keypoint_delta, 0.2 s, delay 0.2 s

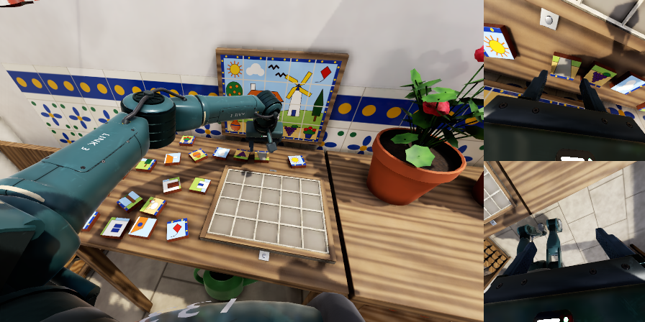R 367 215 64, 0 100 0, 93 0 -37, 110. L 71 449 577, 2 94 33, -100 0 6, 61. Base. Head 22 41. Camera 1296, 0 66 75, 100 0 0

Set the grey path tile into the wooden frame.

R500500500 L501521500502502500502500499 B500500500
